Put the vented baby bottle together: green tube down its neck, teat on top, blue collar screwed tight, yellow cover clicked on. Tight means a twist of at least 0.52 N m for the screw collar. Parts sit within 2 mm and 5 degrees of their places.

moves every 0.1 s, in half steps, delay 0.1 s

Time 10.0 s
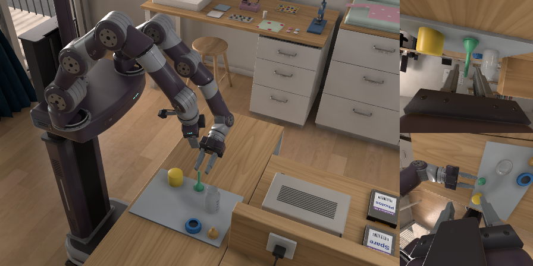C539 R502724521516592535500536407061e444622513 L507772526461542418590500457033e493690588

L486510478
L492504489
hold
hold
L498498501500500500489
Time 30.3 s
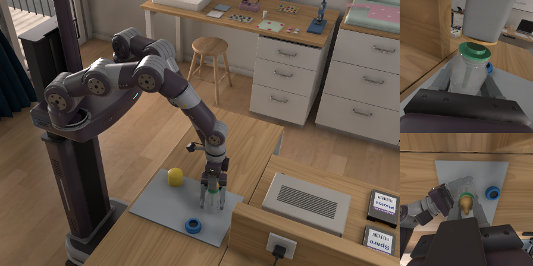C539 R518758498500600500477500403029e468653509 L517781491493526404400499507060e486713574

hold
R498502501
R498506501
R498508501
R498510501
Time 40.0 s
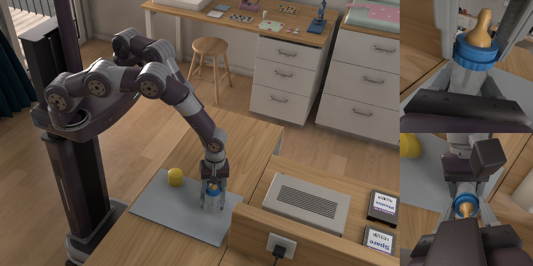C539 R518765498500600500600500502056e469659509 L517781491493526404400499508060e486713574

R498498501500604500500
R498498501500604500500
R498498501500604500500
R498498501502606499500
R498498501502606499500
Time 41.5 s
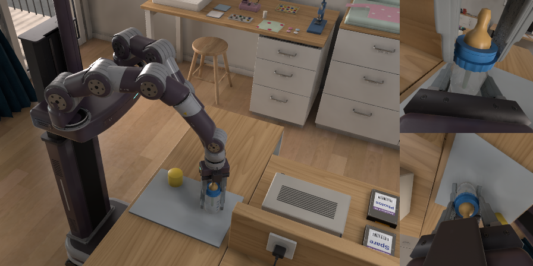C539 R518765498500600500401500489056e469659509 L517781491493526404400500508060e486713574

R498498501500606500500
R498498501502604499500
R498498501501604497500
R498498501500604500500
R498498501500602500500
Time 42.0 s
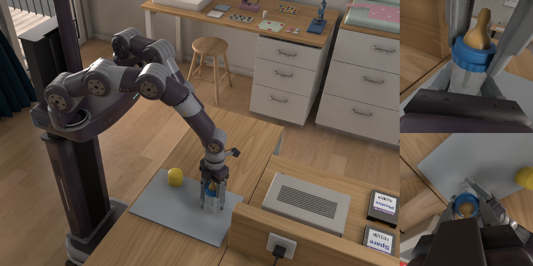C539 R518765498500600500438500579056e469659509 L517781491493526404400500508060e486713574

R498498501500588500500 L498498501500500500500
R498498501500568500500
R498498501500536500500
hold
R498498501499502498500
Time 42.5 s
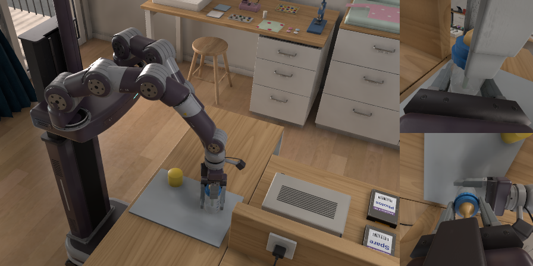C539 R518766498499600500495500600056e469660509 L517781491492526404400499508060e486713574

hold
hold
R498498501500500500514
hold
hold
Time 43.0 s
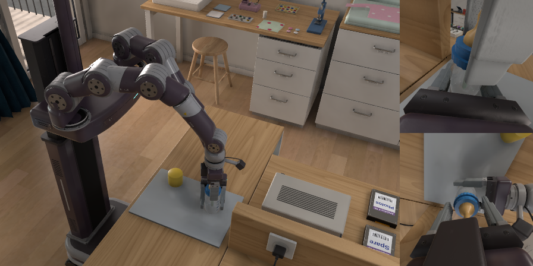C539 R518766498500600500495500600070e469660509 L517781491493526404400499508060e486713574

hold
R498498501500496500500
R498498501500474500500
R498498501500446500500
R498498501499422498500
R498498501499406498500
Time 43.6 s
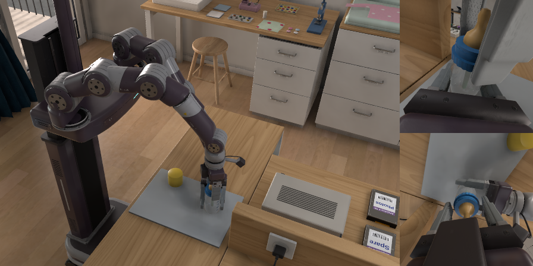C539 R518765498500600500474500597070e469660509 L517781491493526404400499507060e486713574

R498498501500400500500
R498498501500398500500
R498498501500398500500
R498498501500398500500
R496498502500398500500
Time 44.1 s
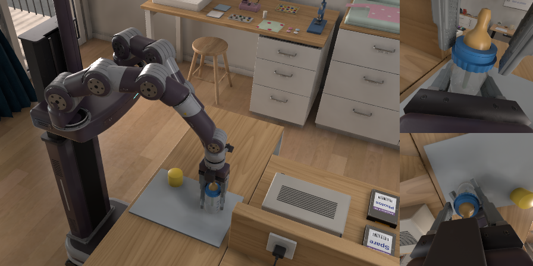C539 R518765498500600500406500535070e469660509 L517781491493526404400499508060e486713574

R498498501499398498500
R498498501499398498500
R498498501500400500500
R498498501500414500500
R497498499500436500494
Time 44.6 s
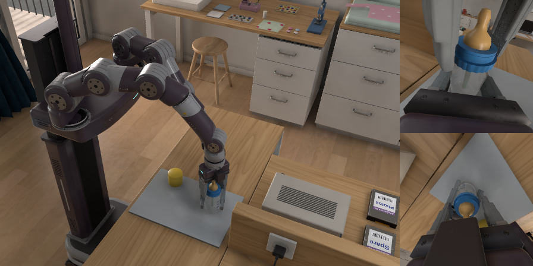C539 R518765498500600500420500440070e469660509 L517781491493526404400500507060e486713574

R497498499500466500500
R498498501500490500500
hold
R498498501500500500460
R498498501500500500460
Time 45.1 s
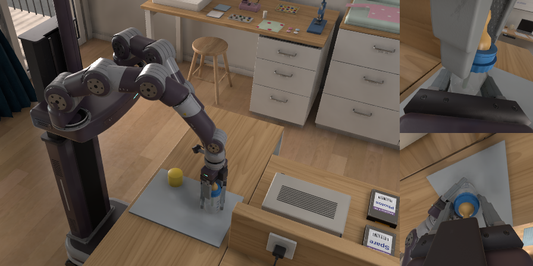C539 R518765498500600501441500419064e469660509 L517781491493526404400499508060e486713574

R498498501500500500490
R498498501500500500490
R498498501500504500490
R498500501500526500500
R498500501500552500500
R498502501500576500500
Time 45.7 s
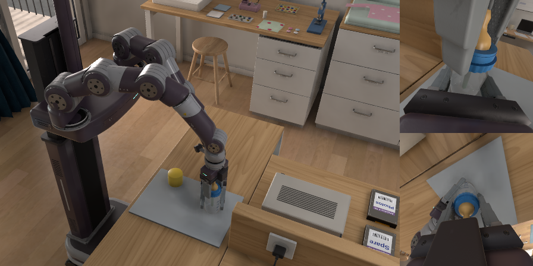C539 R518765498500600501430500428057e469660509 L517781491492526404400499508060e486713574

R498502501500592500500
R498504501500600500500
R498504501500598500500
R498504501500582500500
R498506501500562500500
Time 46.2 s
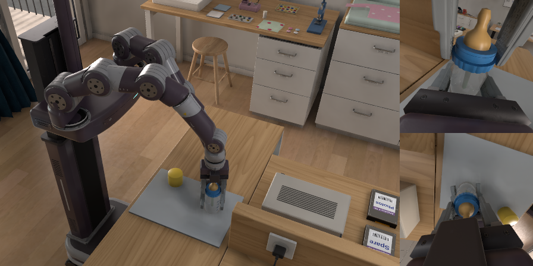C539 R518766498500600500400500507057e469660509 L517781491492526404400499508060e486713574

R496506502500536500500
hold
hold
R498506501500522500500
R498506501500544500500
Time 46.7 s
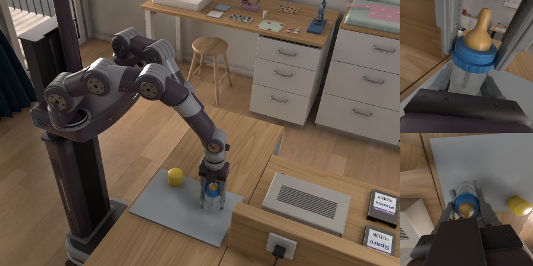C539 R518766498500600500405500532057e469660509 L517781491492526404400499508060e486713574

R498506501500548500500
R496506502502546499500
R496506502502530499500
hold
hold
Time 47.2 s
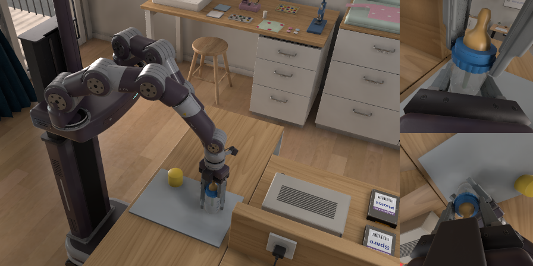C539 R518766498500600500423500563057e469660509 L517781491492526404400499508060e486713574

R498506501500516500500
R498506501500534500500
R498506501500548500500
R496506502500556500500
R496506502502552499500
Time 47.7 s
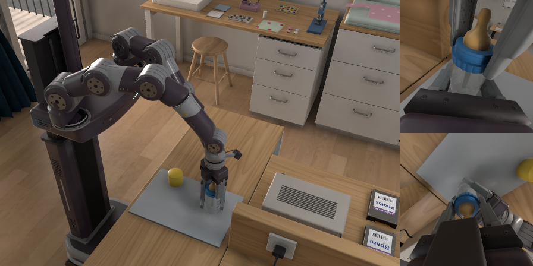C539 R518766498500600500444500583057e469660509 L517781491492526404400499508060e486713574

R498506501502542499500
R498506501501522502500
R496506502500506500500
R496506502
hold
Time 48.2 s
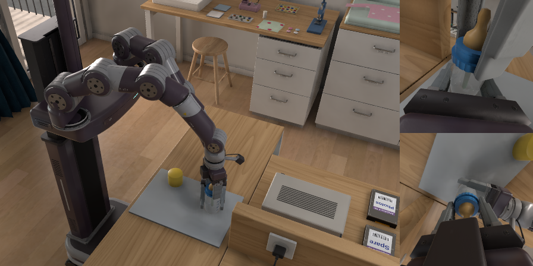C539 R518766498500600499466501594057e469660509 L517781491493526404400499508060e486713574

R498504501
R498502501
R498498501502500499512
hold
R496498502500500500500
R496498502
R498498501500496500500
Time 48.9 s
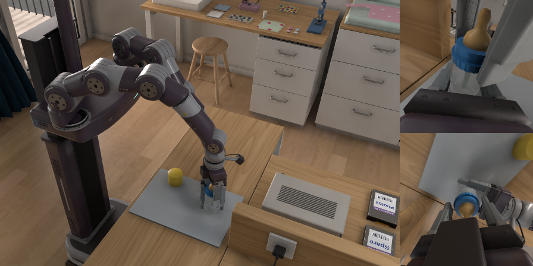C539 R518766498500600500466500594069e469660509 L517781491493526404400500508060e486713574

R498498501500476500500
R498498501500452500500
R498498501500430500500
R498498501500416500500
R498498501500410500500
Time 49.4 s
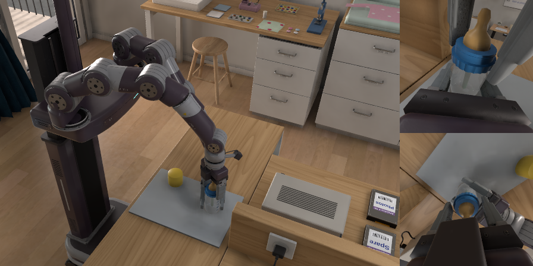C539 R518766498500600500436500577069e469660509 L517781491493526404400499508060e486713574

R498498501500408500500
R498498501500408500500
R498498501499408498500
R498498501499406498500
R498498501500410500500
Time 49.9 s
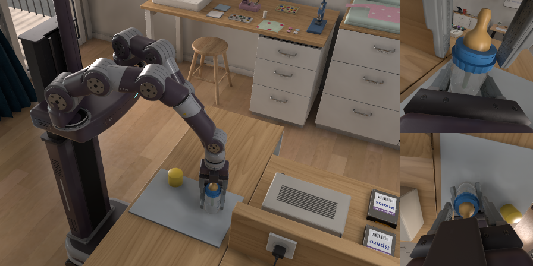C539 R518766498500600500400500499069e469660509 L517781491493526404400499508060e486713574

R498498501500424500500
R498498501500442500494
R498498501500468500500
hold
hold
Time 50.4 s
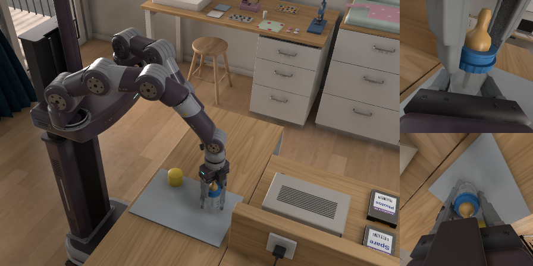C539 R518766498500600500420500440063e469660509 L517781491493526404400499508060e486713574

R496498502500500500460
R496498502500500500460
R498498501500500500490
R498498501500500500490
R498500501500500500490
R498502501
R498504501500504500500
R498506501500522500500
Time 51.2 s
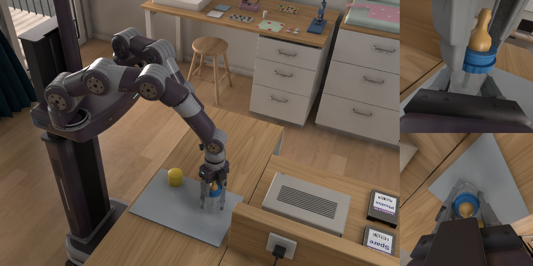C539 R518766498500600500420500440056e469660509 L517781491493526404400499507060e486713574

R498506501500542500500
R498506501500562500500
R498506501500574500500
R498506501500568500500
R498506501500554500500
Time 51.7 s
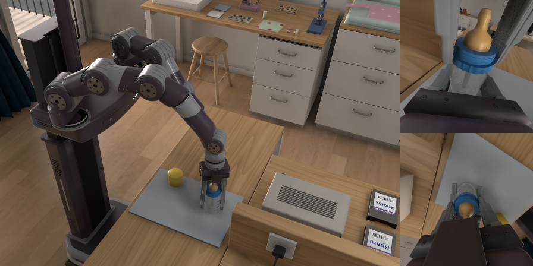C539 R518766498500600500401500487056e469660509 L517781491492526404400499508060e486713574

R496506502500530500500
hold
hold
R498506501500522500500 L498498501
R498506501500546500500
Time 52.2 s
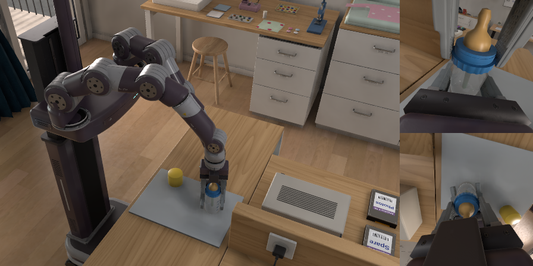C539 R518766498500600500400500507056e469660509 L517781491492526404400499508060e486713574

R498506501500564500500
R498506501500574500500
R498506501502568499500
R496506502502552499500
R496506502500530500500
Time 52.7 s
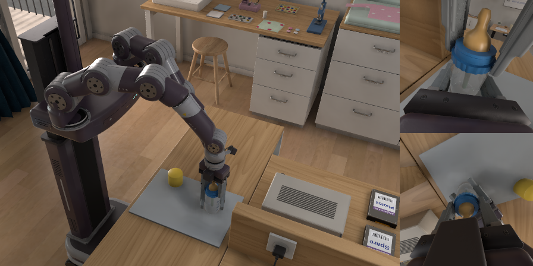C539 R518766498500600500421500562056e469661509 L517781491492526404400499508060e486713574

hold
hold
R498506501501522502500
R498506501501546502500
R496506502500564500500
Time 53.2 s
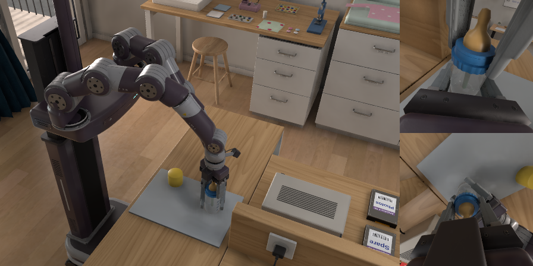C539 R518766498500600500435500576056e469661509 L517781491492526404400499508060e486713574

R496506502502574499500
R498506501503568501500
R498506501501554502500
R496506502500532500500
hold
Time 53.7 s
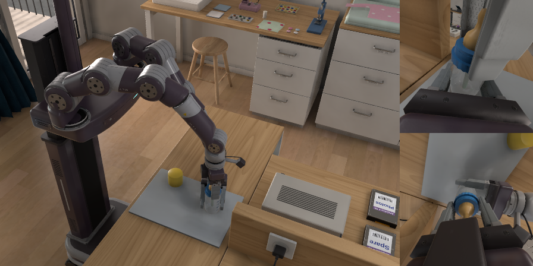C539 R518766498500600499485500599057e469661509 L517781491491526404400499509060e487713574

hold
hold
R496502500
R496498500500504500513
hold
hold
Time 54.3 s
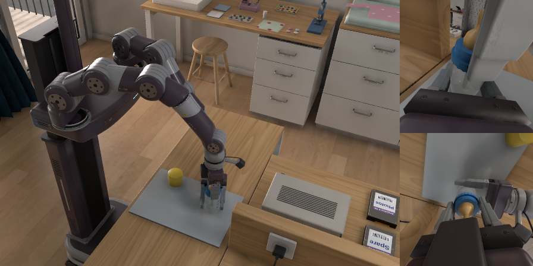C539 R518766498500600500487500599069e469660509 L517781491492526404400500508060e486713574

hold
R501498502500496500500
R501498502500474500500
R498498501500446500500
R496498500500422500500
